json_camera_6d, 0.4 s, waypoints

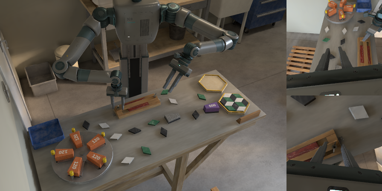R -168 79 1870, -1 73 68, -100 -7 6, 52. L 142 -40 1630, -50 84 20, -65 -52 55, 32. Base. Camera 2235, 1 -74 -68
{"right": {"position": [-0.168, 0.079, 1.870], "rotation": [-0.097, 0.677, -0.729, -0.995, -0.073, 0.064], "gripper": 0.052}, "left": {"position": [0.142, -0.040, 1.630], "rotation": [-0.566, -0.140, -0.812, -0.654, -0.523, 0.547], "gripper": 0.032}, "base": [0.000, 0.000, 0.000]}

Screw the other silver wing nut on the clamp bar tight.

{"right": {"position": [-0.142, 0.058, 1.881], "rotation": [-0.002, 0.676, -0.737, -1.000, -0.011, -0.007], "gripper": 0.052}, "left": {"position": [0.142, -0.040, 1.630], "rotation": [-0.566, -0.140, -0.812, -0.654, -0.523, 0.546], "gripper": 0.032}, "base": [0.000, 0.000, 0.000]}
